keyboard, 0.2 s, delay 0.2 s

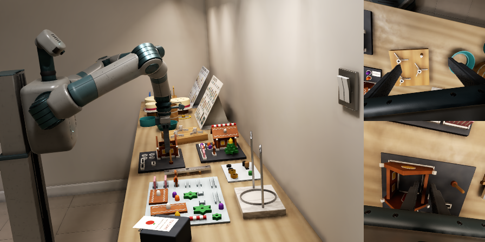R -117 585 1919, 0 100 -1, 7 0 -100, 30. L -151 418 2324, 0 100 0, -40 0 92, 128. Base. Camera 643, -2 23 97, 100 8 0

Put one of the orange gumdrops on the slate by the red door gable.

R> r17 s1
